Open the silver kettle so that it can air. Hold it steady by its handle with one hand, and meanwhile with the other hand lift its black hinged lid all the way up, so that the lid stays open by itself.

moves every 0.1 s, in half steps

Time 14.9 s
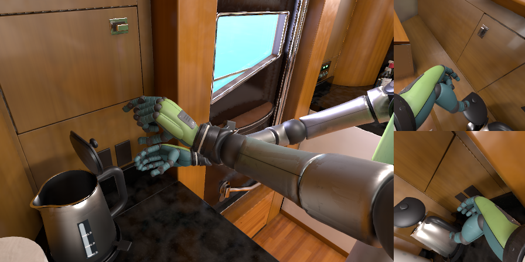C532 R468627398431507428428502569060t515509624i521584626m504585625r487584621l472587610e592632456 L469578372410539518537591482040t515491624i515416625m506456574r490459565l479461559e550548285

done
